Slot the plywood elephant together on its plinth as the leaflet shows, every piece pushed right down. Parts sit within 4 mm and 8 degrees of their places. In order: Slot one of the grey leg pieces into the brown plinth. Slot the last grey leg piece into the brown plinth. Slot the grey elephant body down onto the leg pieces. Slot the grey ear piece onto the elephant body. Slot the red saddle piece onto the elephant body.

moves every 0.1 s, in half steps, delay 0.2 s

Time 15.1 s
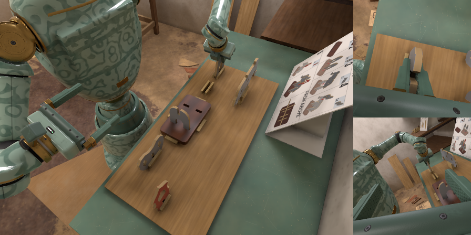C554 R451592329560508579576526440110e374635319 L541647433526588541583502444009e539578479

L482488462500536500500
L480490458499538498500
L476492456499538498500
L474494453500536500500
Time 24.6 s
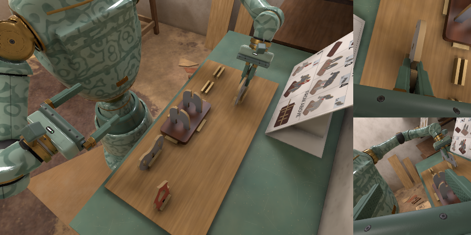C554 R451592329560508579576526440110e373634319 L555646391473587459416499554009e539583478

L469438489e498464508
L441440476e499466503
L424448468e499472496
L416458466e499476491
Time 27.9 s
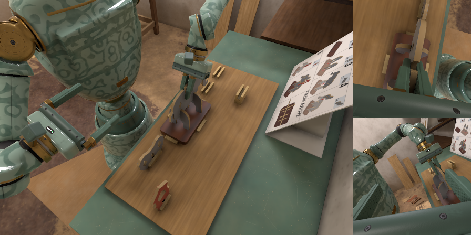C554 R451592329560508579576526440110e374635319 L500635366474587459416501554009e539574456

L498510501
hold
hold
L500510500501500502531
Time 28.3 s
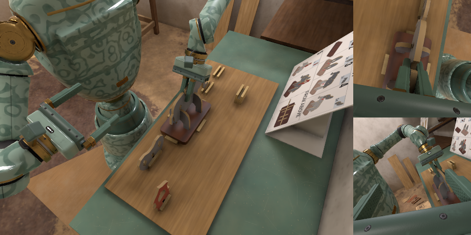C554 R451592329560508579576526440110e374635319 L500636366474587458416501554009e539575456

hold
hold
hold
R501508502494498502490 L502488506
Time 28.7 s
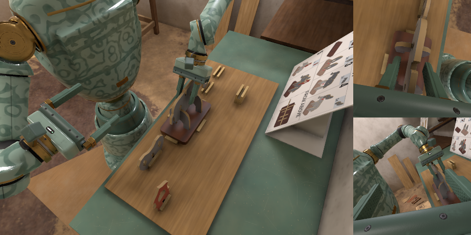C554 R451592329560508579576526440110e374635319 L500637366474587459416500554040e539576456

R507520500483496506500 L506464513
R513530498473494510490 L516446525
R518540498470494512500 L533438543
R522548497467494512490 L547442558
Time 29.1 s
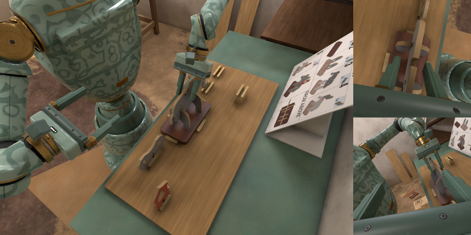C554 R452595329557519580576523440090e373631316 L502630369474587459416500554040e539573460

R526554495465492513500 L558454567
R527560494464492514490 L563466571
R529566493465494513500e521474481 L566476572
R531568492465494513490 L567480573
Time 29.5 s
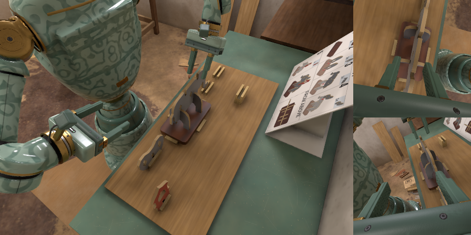C554 R458607327550544575578515439070e375623310 L514619382473587458416500554040e539570477

R532570494465492513500 L568484575501500497500e483500573
R529570493465492513490 L566488572e480500565
R526570493465494513500 L559492564e482506552
R525568491465494513490 L548496552e486506538
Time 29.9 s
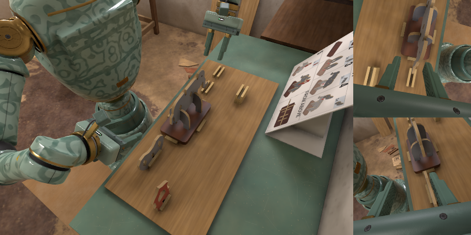C554 R464622326540566564581508441050e380618307 L528615398474587458416501554040e535571493

R521564491465494513500 L536498536
R515558493470494512500 L521500522
R510552493477494508500
R507540496484496505500
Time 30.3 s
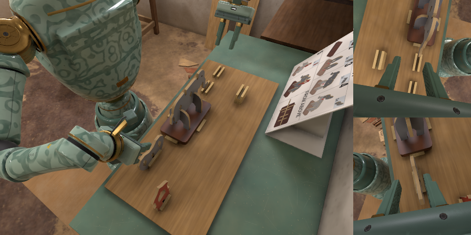C554 R469636324529583547583502445040e385616306 L536614407474587458416500554040e532573500

R503526498492500503500
R500514500
R498508501
hold
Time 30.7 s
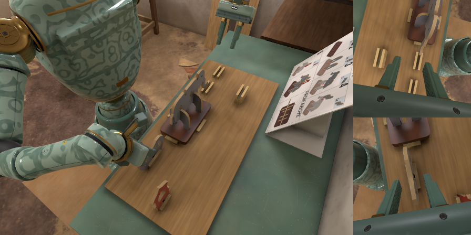C554 R470642323527587541584500446040e387616306 L536614407474587458416500554040e532573500

hold
hold
R494522499
R490544499500500500493
R493556500e490524511
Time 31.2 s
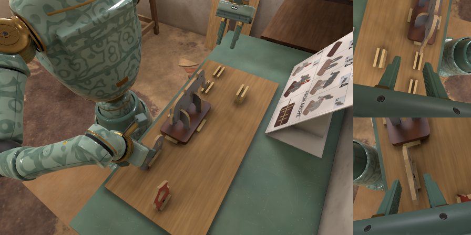C554 R470642323527587541584500446040e386617307 L536614407474587458416500554040e532572500

R497556499500500500493e496526512
R498548501
R500536500
R500520500
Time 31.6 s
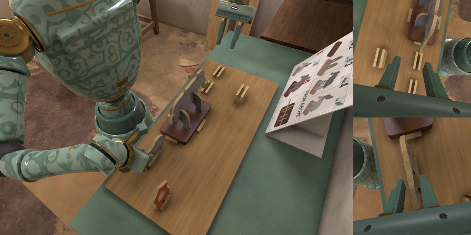C554 R468654323526587542584500446025e384622309 L536614407474587458416500554040e532573500

hold
hold
R497502499498500501474
hold
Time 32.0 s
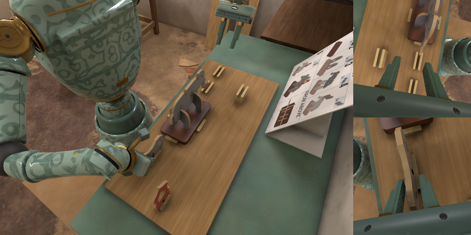C554 R468657323526587541584500446025e384623310 L536614407474587458416500554040e532573500

hold
hold
R501496502
R501472502
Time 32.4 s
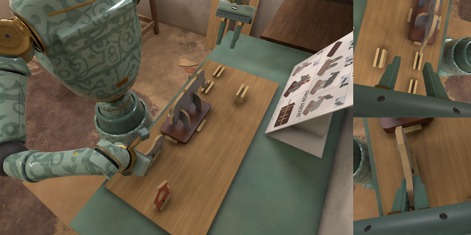C554 R468657323526588541584500446009e384623310 L536614407474587458416500554040e532573500

R499444503
R501416504500504500500
R505402511502510499500
R513400520502520499500e526472488
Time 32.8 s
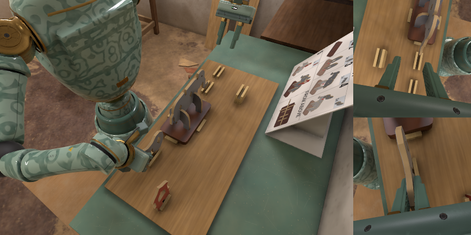C554 R468646323527588540583500445009e385618307 L536614407474587458416500554040e532573500

R519406529500530500500e532480494
R522416538500534500500e538482497
R526426543500536500500
R530438550502536499500
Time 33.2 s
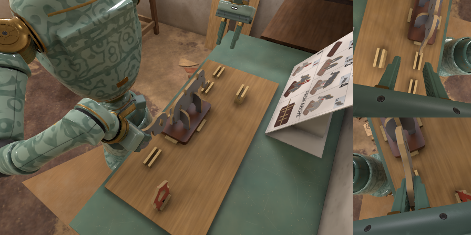C554 R473625329534588534570500429009e391613305 L536614407474587458416500554040e532573500

R533446555502536499500
R535454558500538500500
R535460561500538500500
R537466564502538499500e565460512
